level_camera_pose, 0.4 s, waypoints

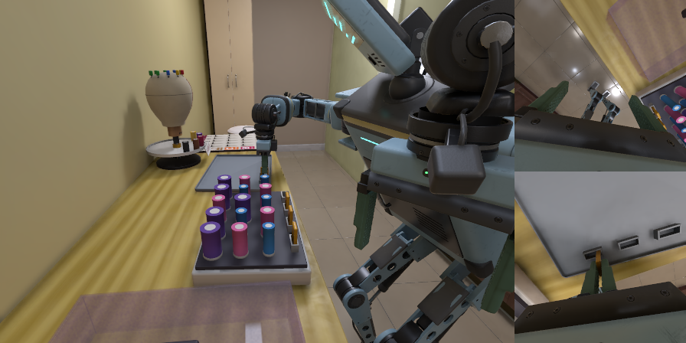R 22 363 912, 0 100 0, 14 0 99, 7. L 165 194 217, 0 100 0, -69 0 73, 110. Base. Camera 414, -1 38 93, 100 2 0
R505591478500600500514500599007 L541549304500600500431500573110 B500500500

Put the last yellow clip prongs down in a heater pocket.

R507562471496600495549506587000
